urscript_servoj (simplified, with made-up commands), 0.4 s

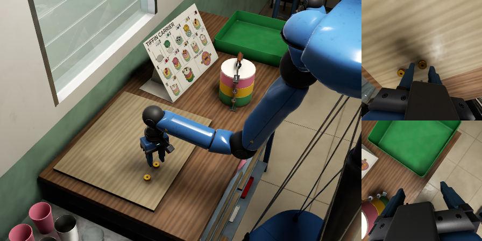R joints 20 18 115 0 -108 0, 547 -386 1077, 40 -15 -91, -34 -94 0, 94. L joints 36 14 92 0 -106 -45, 436 472 906, 0 0 -100, -16 -99 0, 38. Torso joints 759. Base. Camera -475 1077 2122, 57 -46 -68, -62 -78 0
right: servoj([0.3495, 0.3111, 2.0127, -0.0011, -1.8873, 0.0001])
right: rq_move(0)
left: servoj([0.6235, 0.2427, 1.6009, -0.0003, -1.8459, -0.7813])
left: rq_move(152)
set_torso([0.759])
set_base([0.000, 0.000, 0.0000])

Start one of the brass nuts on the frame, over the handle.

left: servoj([0.6153, 0.2356, 1.5499, 0.0000, -1.7881, -0.7731])
set_base([0.000, 0.000, 0.0002])
